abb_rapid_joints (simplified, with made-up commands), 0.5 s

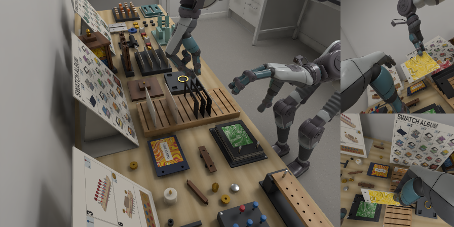R joints 114 17 -70 67 74 -94 78, 881 31 227, -37 39 -84, 78 -36 -51, 0, tips 21 49 153, 25 66 155, 9 56 78. L joints 58 47 -30 124 9 -51 49, 787 195 199, 67 -14 -72, -72 11 -69, 119, tips 21 23 146, 30 -138 148, 6 -139 149. Torso joints 410. Base. Camera 1245 590 650, -33 -66 -67, -89 45 -1
T_ROB_R: MoveAbsJ [114.4,17.1,-69.9,66.5,74.2,-94.4,77.6], v10, fine, tool0;
T_ROB_R: g_MoveTo 0.0;
T_ROB_R: Set_thumb [21.0,49.0,152.6];
T_ROB_R: Set_index [24.9,65.9,154.8];
T_ROB_R: Set_middle [9.0,56.0,78.4];
T_ROB_L: MoveAbsJ [58.3,47.0,-29.5,124.1,8.8,-51.2,48.5], v10, fine, tool0;
T_ROB_L: g_MoveTo 119.0;
T_ROB_L: Set_thumb [21.1,23.0,146.1];
T_ROB_L: Set_index [30.2,-138.4,148.3];
T_ROB_L: Set_middle [6.1,-139.5,149.2];
Set_torso [410.2];
Set_base [0.0,0.0,0.0];

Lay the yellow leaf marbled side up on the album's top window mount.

T_ROB_R: MoveAbsJ [114.4,10.0,-70.1,63.6,73.6,-95.3,81.8], v200, fine, tool0;
T_ROB_R: g_MoveTo 0.6;
T_ROB_R: Set_thumb [23.9,65.9,146.6];
T_ROB_R: Set_index [27.9,48.7,148.0];
T_ROB_L: MoveAbsJ [54.1,38.3,-27.8,120.0,-9.0,-41.6,50.1], v80, fine, tool0;
T_ROB_L: Set_thumb [21.1,23.6,146.1];
T_ROB_L: Set_index [30.1,-138.3,148.2];
Set_base [0.0,0.1,0.0];
